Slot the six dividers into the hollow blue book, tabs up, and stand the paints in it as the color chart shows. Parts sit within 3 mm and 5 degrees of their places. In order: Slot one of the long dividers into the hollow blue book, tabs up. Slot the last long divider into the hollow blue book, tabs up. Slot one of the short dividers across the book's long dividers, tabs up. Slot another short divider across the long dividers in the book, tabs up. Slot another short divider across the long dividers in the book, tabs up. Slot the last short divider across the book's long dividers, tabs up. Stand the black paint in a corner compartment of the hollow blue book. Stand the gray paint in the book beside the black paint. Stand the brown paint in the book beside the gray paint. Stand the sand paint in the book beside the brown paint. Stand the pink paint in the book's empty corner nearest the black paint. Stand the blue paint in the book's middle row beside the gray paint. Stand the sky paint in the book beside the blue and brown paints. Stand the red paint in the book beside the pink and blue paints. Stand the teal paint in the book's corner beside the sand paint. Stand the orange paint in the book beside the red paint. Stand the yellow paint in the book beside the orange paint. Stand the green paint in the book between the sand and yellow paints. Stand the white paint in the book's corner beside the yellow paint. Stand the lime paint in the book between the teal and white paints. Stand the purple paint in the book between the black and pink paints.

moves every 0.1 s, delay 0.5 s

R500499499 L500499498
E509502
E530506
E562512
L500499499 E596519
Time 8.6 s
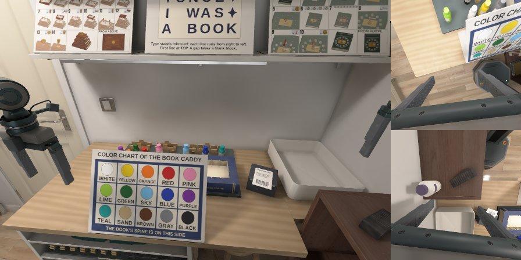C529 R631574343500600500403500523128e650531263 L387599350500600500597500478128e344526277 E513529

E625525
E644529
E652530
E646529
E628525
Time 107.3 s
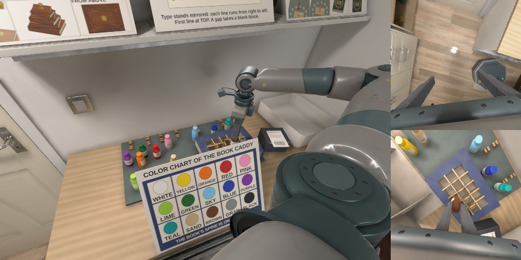C542 R543635388500600500542500591022e616554348 L334594200500600500571500571128e374521125 E455542

R501513499500500500517
hold
R501502499
hold
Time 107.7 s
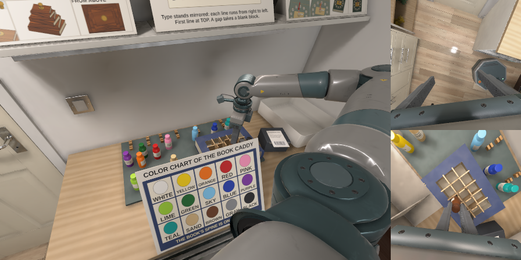C542 R543643388500600499542500591022e615554349 L334594200500600500571500571128e374521125 E455542

R500498499
R500488499
R499477499
R493465498
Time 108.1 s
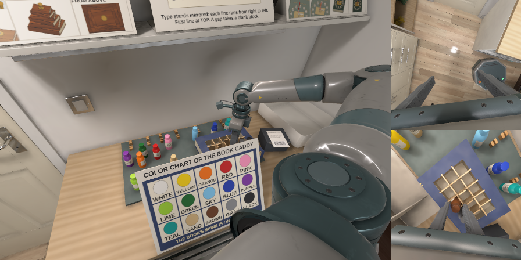C542 R543649388500600499542500591039e614555350 L334594200500600500571500571128e374521125 E455542

R483461496
R464470491
R447486488
R435499485
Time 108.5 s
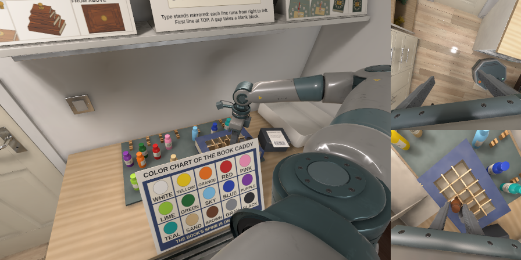C542 R543648388500600499542501591039e614555350 L334594200500600500571500571128e374521125 E455542

R431505484e449510541
R431506484e444507539
R432506484
R432506483
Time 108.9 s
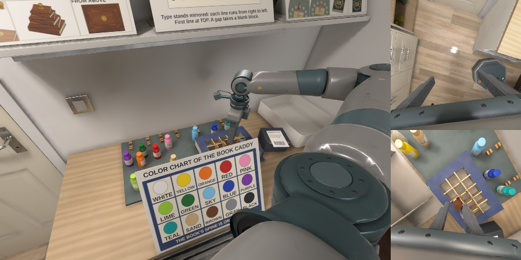C542 R537636387500600500542500591039e613554351 L334594200500600500571500571128e374521125 E455542

R432507483
R431507484
R434507485e435508522
R446510487
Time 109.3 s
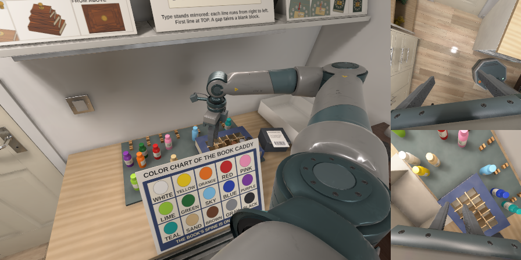C542 R515637382500600499542500591039e597558364 L335594200500600500571500571128e374521125 E455542

R463512490
R481509494
hold
hold
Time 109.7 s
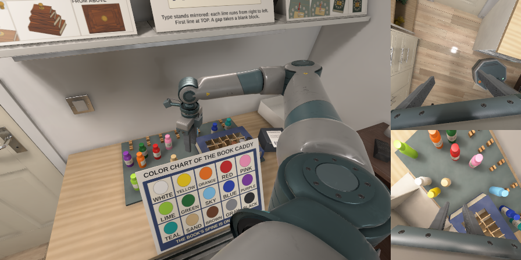C542 R491640377501600499542500591039e575561375 L335594200500600500571500571128e374521125 E455542

hold
R501500500
R501501500
R501507500
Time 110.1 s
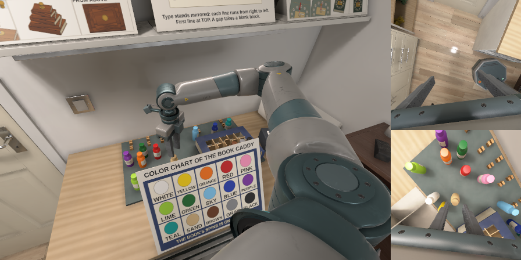C542 R476643373501600499542500591039e560563379 L335594200500600500571500571128e375521124 E455542

R501514500501500500500
R501521500
R501524500
R501521500
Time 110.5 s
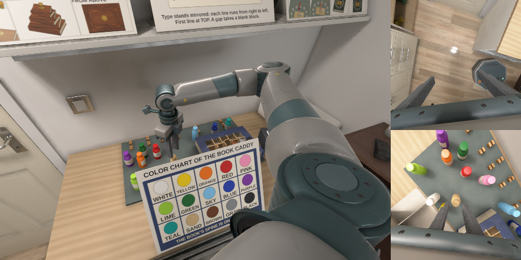C542 R475644373500600500542500591039e559564379 L335594200500600500571500571128e375521124 E455542

R501516499
hold
hold
R501500500
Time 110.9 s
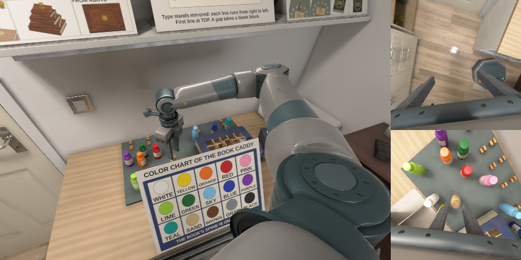C542 R475648373500600500542500591039e559566379 L335594200500600500571500571128e375521125 E455542

R501500500500500500460
hold
hold
hold
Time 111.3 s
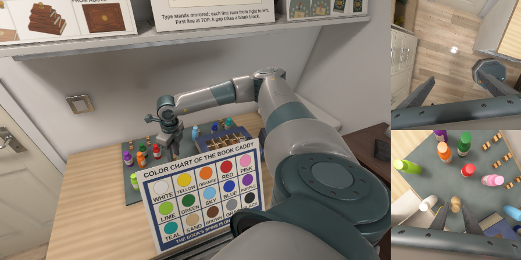C542 R475654373500600500542500591039e558568379 L335594200500600500571500571128e375521124 E455542

hold
hold
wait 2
R502497500
R503489500
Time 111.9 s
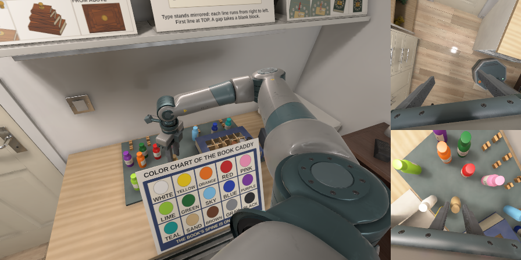C542 R475654373500600500542500591038e558568379 L335594200500600500571500571128e375521124 E455542

R506478500
R517466503
R532459505
R549462509e550479488
R560471511e558480483
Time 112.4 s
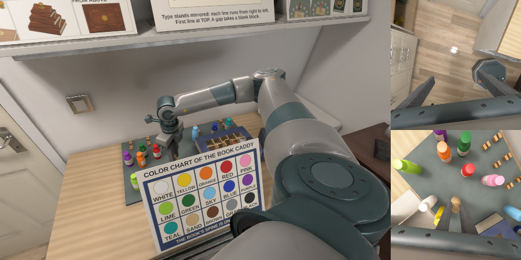C542 R475654373500600500542500591023e558568379 L335594200500600500571500571128e375521124 E455542

R566481512
R568487513
R568489513
R568490513
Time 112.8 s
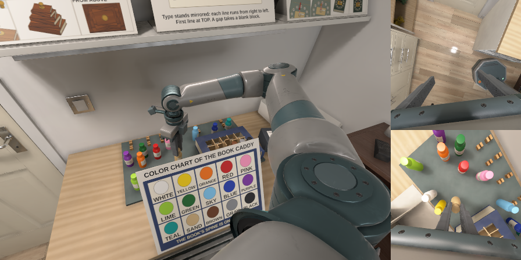C542 R482643374500600501542499591023e564564378 L335594200500600500571500571128e375521124 E455542

R567490512
R565491511
R553496509
R538503507
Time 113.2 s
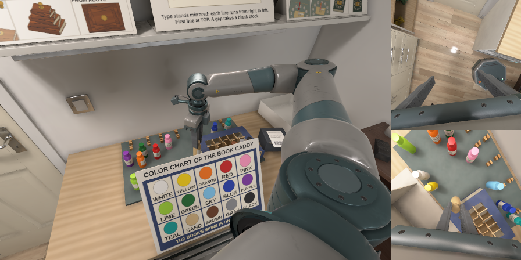C542 R504636379500600500542500591023e585558371 L335594200500600500571500571128e374521124 E455542

R521505503
hold
hold
hold
